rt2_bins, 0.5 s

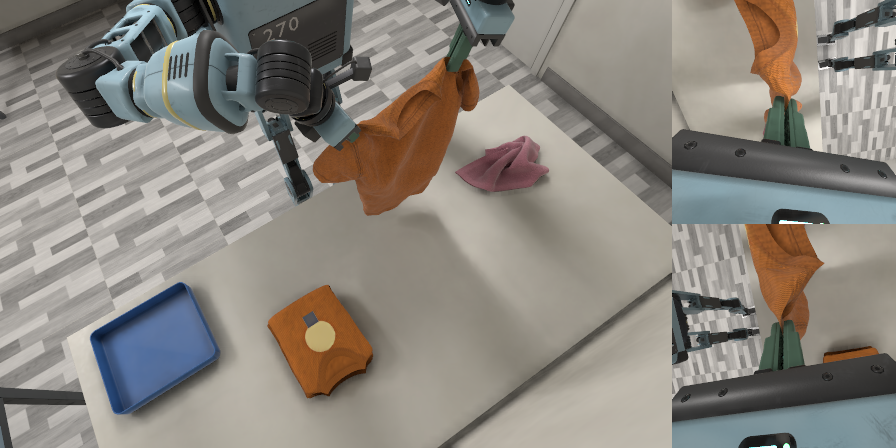R 490 -112 449, -3 46 -89, 100 3 -2, 2. L 500 93 502, -7 -21 -98, -93 36 -1, 3. Base. Camera 867 -329 999, -40 17 -90, 52 85 -7

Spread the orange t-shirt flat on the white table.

0 132 130 159 94 128 125 255 128 133 126 121 132 187 255 128 128 128
